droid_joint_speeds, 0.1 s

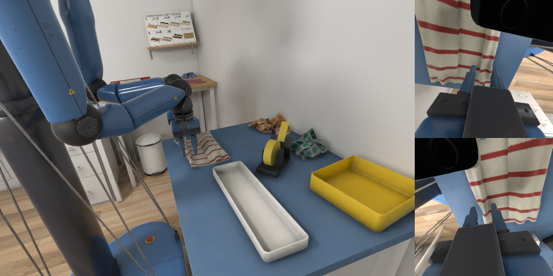R joints -39 -3 99 0 -96 -53, 341 -3 35, 0 0 -100, 100 3 0, 33. L joints -19 -14 109 0 -96 -69, 335 128 36, 0 0 -100, -100 -3 0, 36. Torso joints 742. Base. Camera 275 -688 397, 18 89 -42, 97 -24 -10

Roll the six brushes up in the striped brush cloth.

[0.01, -0.01, -0.12, 0.00, 0.14, -0.01, 0.65, -0.01, 0.01, -0.14, 0.00, 0.14, 0.01, 0.62, 0.000, 0.000, 0.000, 0.00]
